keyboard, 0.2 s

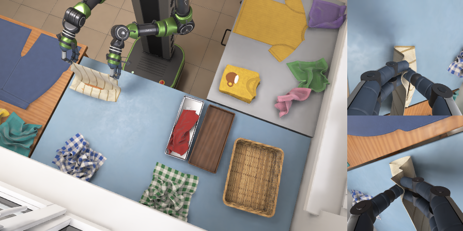R -544 1125 574, -15 90 -41, 55 42 72, 0, tips 0 -10 144, 12 1 146, -12 1 146. L -304 1126 484, -16 90 -41, -27 -44 -86, 0, tips 0 4 146, 12 -3 147, -12 -3 147. Base. Camera 1268, 1 97 23, 100 -1 0

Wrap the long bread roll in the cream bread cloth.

R> a7 r3 s19 i3 l1 L> a8 r4 s19 i3 q1 l1
